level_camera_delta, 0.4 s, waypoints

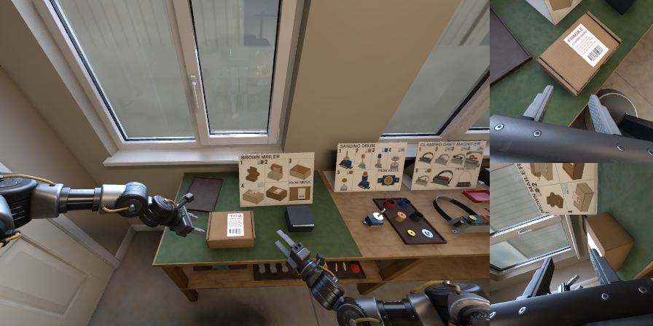R 135 662 319, -56 12 82, 0 99 -14, 60. L -193 646 369, 42 87 27, 53 0 -85, 60. Base. Camera 833, 0 65 76, 100 0 0

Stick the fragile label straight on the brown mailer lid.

done
